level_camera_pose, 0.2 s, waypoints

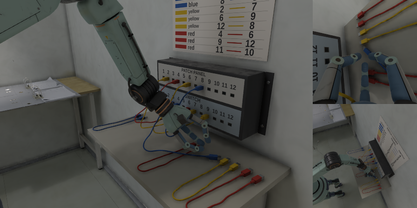R 135 361 635, 71 68 -18, -66 73 17, 21, tips 0 -18 147, 16 9 146, -16 9 147. Base. Camera 414, -1 34 94, 100 3 0
R534590409571568482434573517021t500500500i500500500m500500500 B500500500

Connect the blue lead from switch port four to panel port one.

R539595407572567482435574516020t500500501m500499499
